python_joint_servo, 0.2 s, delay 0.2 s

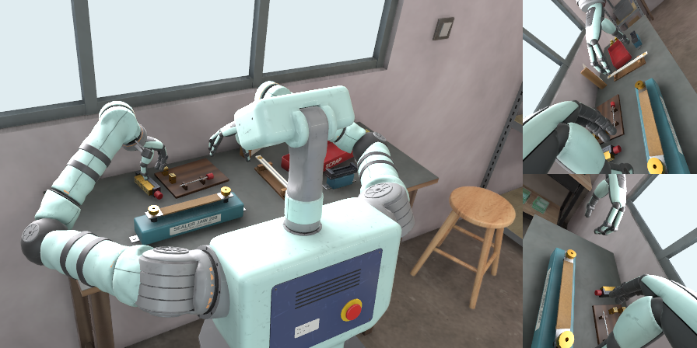R joints 75 54 -40 105 108 -92 39, 521 -102 1058, 0 0 -100, 63 78 0, 81, tips 13 -9 104, 18 88 105, 3 89 105. L joints 69 47 -28 103 112 -104 34, 519 110 1060, 0 0 -100, -53 85 0, 38, tips 12 -14 104, 18 -65 105, 4 -65 105. Torso joints 228. Base. Camera -503 450 1787, 70 -45 -56, -49 -87 9
right.servo_j([1.309, 0.941, -0.694, 1.829, 1.884, -1.607, 0.675])
right.gripper.move(0.081)
right.move_thumb(0.013, -0.009, 0.104)
right.move_index(0.018, 0.088, 0.105)
right.move_middle(0.003, 0.089, 0.105)
left.servo_j([1.204, 0.828, -0.491, 1.793, 1.952, -1.819, 0.586])
left.gripper.move(0.038)
left.move_thumb(0.012, -0.014, 0.104)
left.move_index(0.018, -0.065, 0.105)
left.move_middle(0.004, -0.065, 0.105)
torso.move(0.228)
base.move(0.000, 0.000, 0.000)

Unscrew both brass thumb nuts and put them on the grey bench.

right.servo_j([1.358, 0.924, -0.923, 1.970, 1.536, -1.753, 1.568])
right.gripper.move(0.048)
right.move_thumb(0.013, 0.010, 0.105)
right.move_index(0.018, 0.068, 0.106)
right.move_middle(0.003, 0.068, 0.105)
left.servo_j([1.140, 0.695, -0.449, 1.561, 2.189, -1.965, -0.002])
